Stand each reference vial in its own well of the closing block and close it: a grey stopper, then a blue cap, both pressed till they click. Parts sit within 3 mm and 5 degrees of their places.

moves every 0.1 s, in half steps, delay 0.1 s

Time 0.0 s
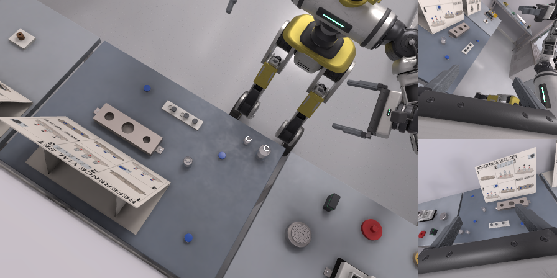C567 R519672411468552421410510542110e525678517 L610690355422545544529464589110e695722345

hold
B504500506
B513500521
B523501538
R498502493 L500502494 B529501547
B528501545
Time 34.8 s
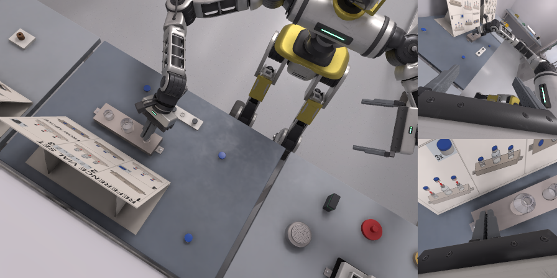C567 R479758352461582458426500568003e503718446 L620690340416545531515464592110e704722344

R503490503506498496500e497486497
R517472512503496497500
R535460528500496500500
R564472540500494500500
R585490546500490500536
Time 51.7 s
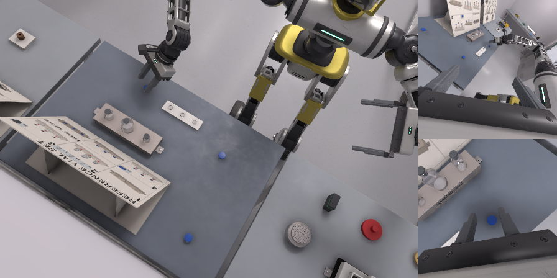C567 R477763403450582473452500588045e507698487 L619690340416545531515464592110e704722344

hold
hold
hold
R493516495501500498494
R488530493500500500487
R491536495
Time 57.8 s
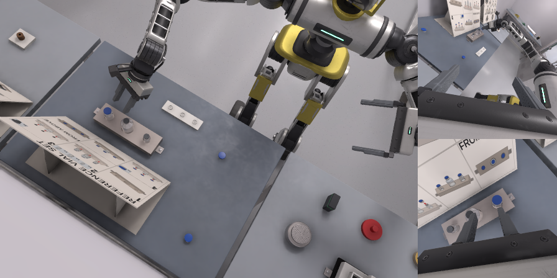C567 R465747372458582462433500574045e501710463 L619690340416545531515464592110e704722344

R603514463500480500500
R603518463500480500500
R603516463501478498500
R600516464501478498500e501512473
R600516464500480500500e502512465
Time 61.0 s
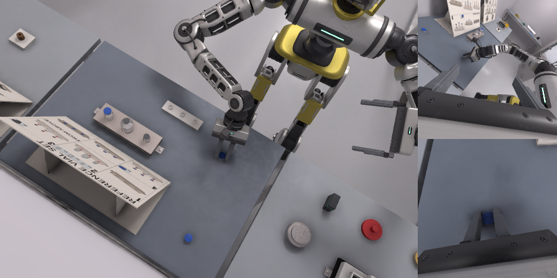C567 R543771342485582445403500526024e511730432 L619690340416545531515464592110e704722344

R489476502500506500490
R472454507502512501500
R444450514502516501500
R418460521500520500500
R404466523498522499500
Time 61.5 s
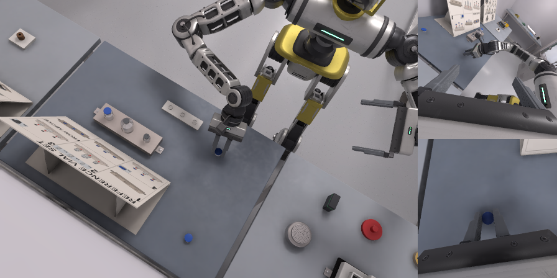C567 R532762344479582447407500537024e508725436 L619690340416545531515464592110e704722344

R400472523500522500500
R399474525500520500500
R399476525500520500500e484472539
R399478525500522500500e486472533
R399478525500522500500
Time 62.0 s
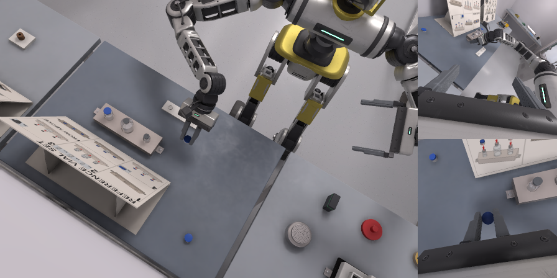C567 R507755351470582452415500553024e503718447 L619690340416545531515464592110e704722344

R399482525500522500500
R404490525500520500500
R433502516501514503500
R467508509501508503500
R489508502500504500500
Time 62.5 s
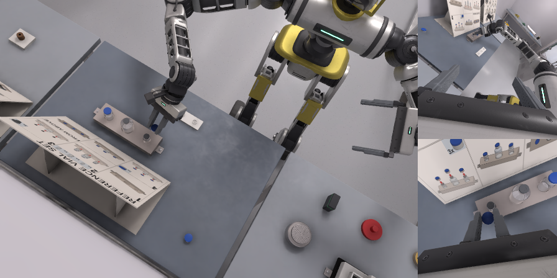C567 R484753357462582458426500567024e502715451 L619690340416545531515464592110e704722344

hold
hold
hold
R502500501
R499500497
R486504484
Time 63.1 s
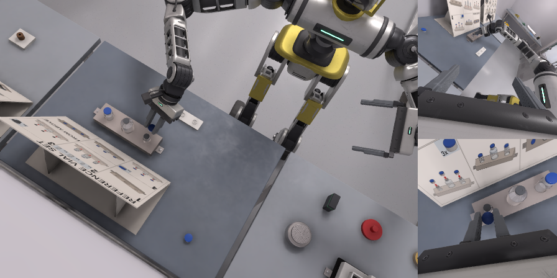C567 R484754357462582458426500567024e502715451 L619690340416545531515464592110e704722344

R477510470
R479514475
R490514488
R495508496
hold
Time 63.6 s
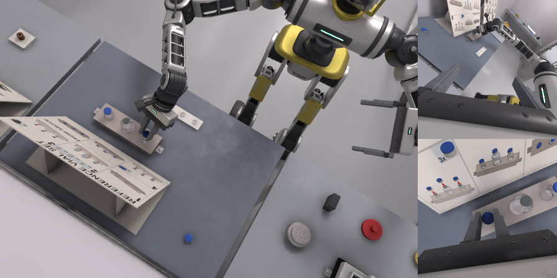C567 R480757352462582458426500567024e503717447 L619690340416545531515464592110e704722344

hold
hold
R502504501
R500508500
R500514500
R500518500
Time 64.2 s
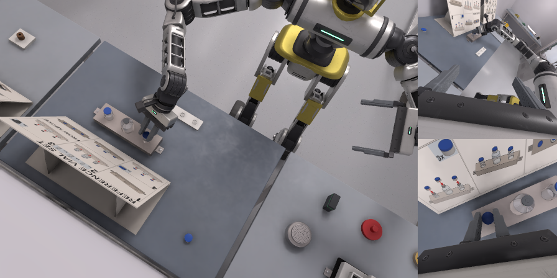C567 R480758352462582458426500567024e503718447 L619690340416545531515464592110e704722344

R500522500
R501524503
R501526503
hold
hold
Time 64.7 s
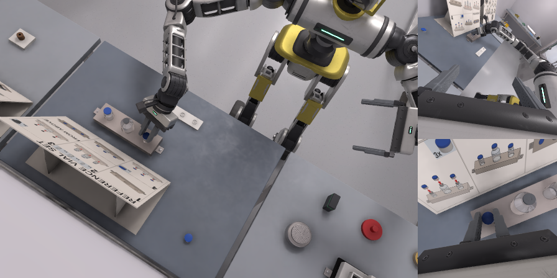C567 R479760352461581457426500568024e503718447 L619690340416545531515464592110e704722344

R502512501
R500500500503500497513
R500498500
hold
hold
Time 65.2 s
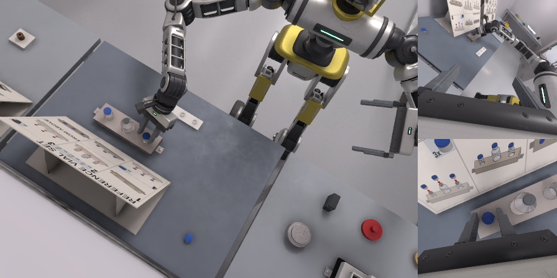C567 R479759352462582458426500567037e503718447 L619690340416545531515464592110e704722344

R502496501500498500500
R509474503500494500500
R520450503499492502500
R546454485497486501500
R571474462498484499508
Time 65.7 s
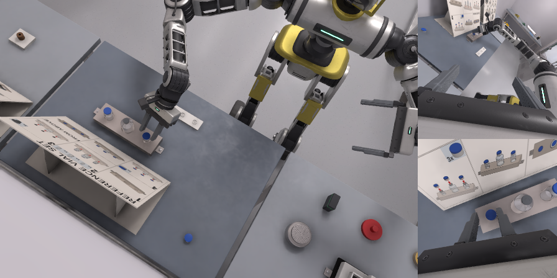C567 R485751351464582455422500562037e503716447 L619690340416545531515464592110e704722344

R584498445500482500500
R585514442499482502500e514512450
R573518450499484502500e515510454
R559510462497488501500
R533504478
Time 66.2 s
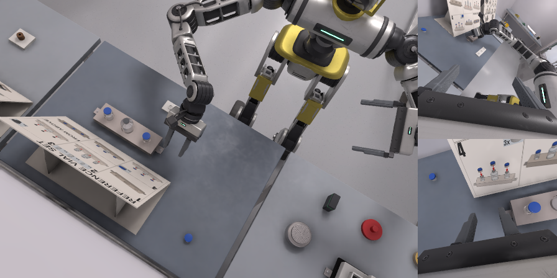C567 R505753337470581449414500550045e506719435 L619690340416545531515464592110e704722344

hold
hold
hold
B501500501
B507500511
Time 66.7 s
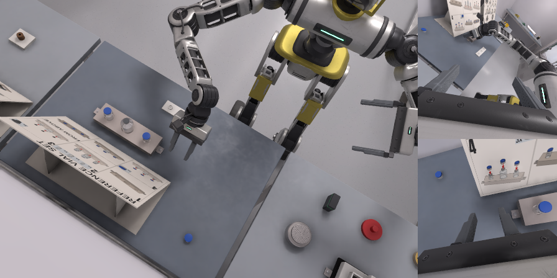C567 R507753336471581449413500550045e506719434 L619690340416545531515464592110e704722344

B518500528
R501502496 L501502496 B529501545
R502504494 B535502554
R503502497 B535502553
B528501542
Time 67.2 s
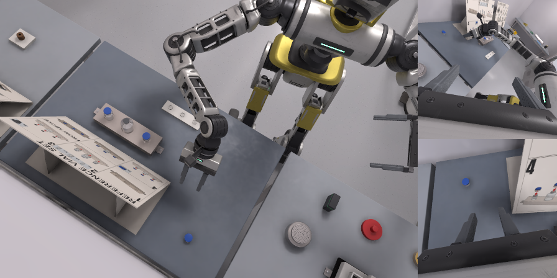C567 R520754304479581445406500535045e504719400 L631690325412545517500464593110e714722343

R499498502 B515500524
L499498504
R498496506
R497498503
hold
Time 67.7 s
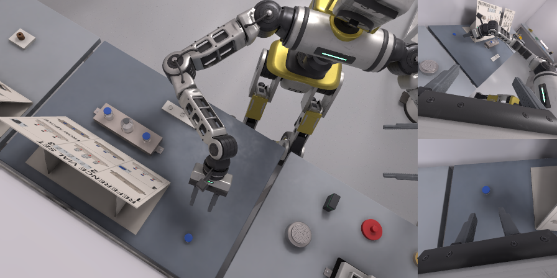C567 R524753297482581444405500531045e504719392 L634690323412545514496464593110e716722343

hold
hold
R499484497
R496474488
R490498464
R481534440498500499500
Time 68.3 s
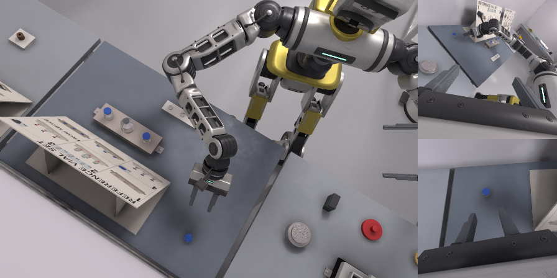C567 R523750294482581444405500531045e506718389 L634690323412545514496464593110e716722343

R477552428497500501500
R477554430
R481544440
R485532452497500501500
R491516473
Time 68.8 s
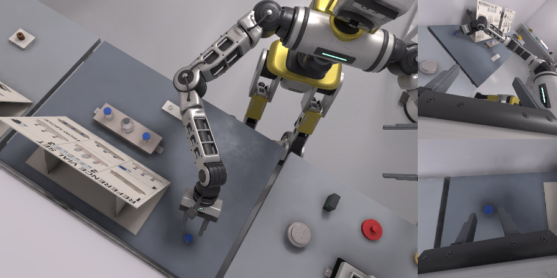C567 R518763277481580443405500531045e515722378 L634690322412545514496464593110e716722343

hold
hold
R500500500
R501504498500500500494
R498516495
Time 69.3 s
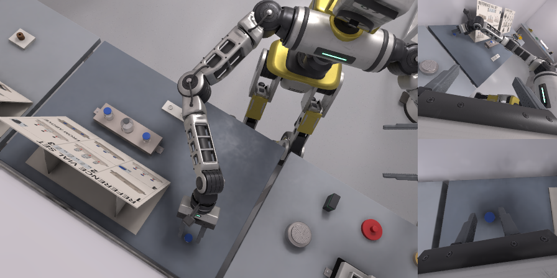C567 R517764275481580443405500531045e516722378 L634690322412545514496464593110e716722343

R496530494500500500487
R497536497
R501532498
R502518501
R500506500
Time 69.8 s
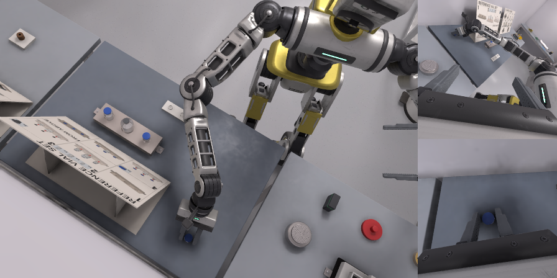C567 R517771274481580443405500531032e518725377 L634690322412545514496464593110e716722343

hold
R500500500500500500487
hold
hold
hold
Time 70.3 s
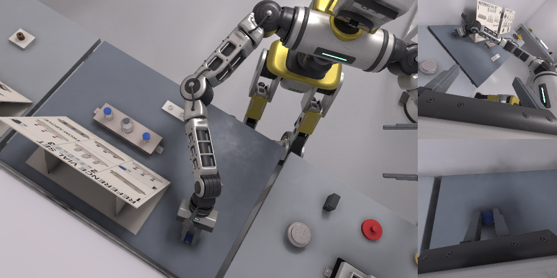C567 R517772274481580443405500531024e518725377 L634690322412545514496464593110e716722343

R498500499500500500494
hold
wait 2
R502488501500500500490
R502476505
R504466523500506500500
